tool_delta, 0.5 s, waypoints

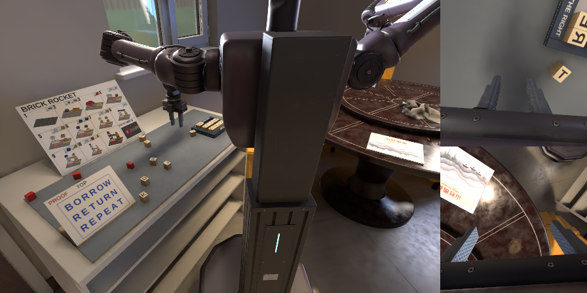R 603 303 966, 0 100 0, -100 0 -3, 110. L -222 512 1028, 0 100 0, 91 0 -40, 38. Base. Camera 582, -1 53 85, 100 1 0

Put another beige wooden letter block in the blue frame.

R500501500500500500500 L379386506499500470500 B500500500
